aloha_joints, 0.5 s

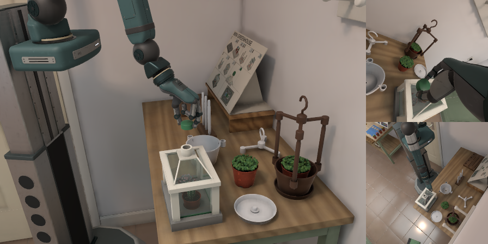R joints 19 43 125 -25 1, 520 -141 233, 0 1 -100, 94 -33 0, 21, tips 16 22 124, 15 71 125, 7 45 63. Torso joints 916. Base. Camera 679 -990 652, -18 88 -43, 98 17 -5
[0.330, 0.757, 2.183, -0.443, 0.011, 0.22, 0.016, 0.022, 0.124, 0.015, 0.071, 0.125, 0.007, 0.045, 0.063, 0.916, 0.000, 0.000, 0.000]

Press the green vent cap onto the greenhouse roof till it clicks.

[0.478, 0.832, 2.027, -0.363, -0.003, 0.06, 0.016, 0.031, 0.123, 0.016, 0.061, 0.123, 0.007, 0.045, 0.063, 0.916, 0.000, 0.000, 0.000]
